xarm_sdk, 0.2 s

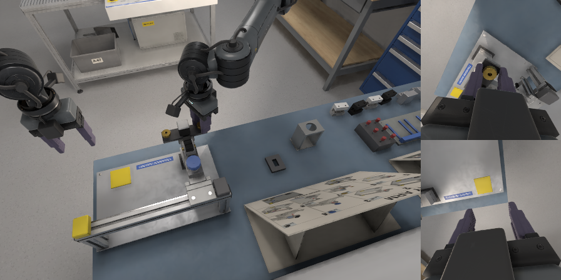R 226 -318 1046, 1 0 -100, 0 -100 0, 63. L 219 4 992, 0 0 -100, 92 39 0, 31. Base. Camera 625 -77 1500, -56 15 -82, 28 96 -2
right.set_servo_cartesian([226.3, -318.3, 1045.9, 179.8, -0.3, 0.0])
right.set_gripper_position(574)
left.set_servo_cartesian([218.7, 4.2, 992.1, 179.9, 0.0, 112.9])
left.set_gripper_position(276)
base.move(0.0, 0.0, 0.0)

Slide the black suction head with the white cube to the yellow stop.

right.set_servo_cartesian([226.1, -318.4, 1045.7, 179.8, -0.3, 0.0])
right.set_gripper_position(579)
left.set_servo_cartesian([218.5, 7.3, 1015.1, 179.9, 0.0, 116.9])
base.move(-0.1, -0.1, 0.0)
